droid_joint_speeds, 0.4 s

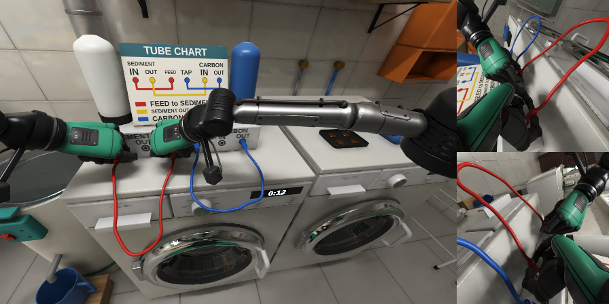R joints 117 35 -99 106 73 -39 -18, 589 34 23, 58 -2 -81, 3 100 0, 3, tips 22 33 107, 19 57 107, 7 45 63, -10 43 56, -22 42 51. L joints 115 66 -97 110 103 -42 -61, 587 162 21, 55 0 -84, -1 100 0, 3, tips 19 -33 106, 20 -58 108, 7 -45 63, -10 -43 56, -22 -42 51. Torso joints 127. Base. Camera 218 -19 320, 76 -19 -62, -20 -98 6

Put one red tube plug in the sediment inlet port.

[-0.03, 0.06, -0.01, 0.13, -0.40, 0.09, 0.12, 1.00, 0.000, 0.000, 0.000, 0.000, 0.000, 0.000, 0.000, 0.000, 0.000, 0.000, 0.000, 0.000, 0.000, 0.000, 0.000, -0.04, 0.11, 0.01, 0.15, -0.23, 0.25, -0.03, 1.00, 0.000, 0.000, 0.000, 0.000, 0.000, 0.000, 0.000, 0.000, 0.000, 0.000, 0.000, 0.000, 0.000, 0.000, 0.000, 0.000, 0.000, 0.000, 0.000]
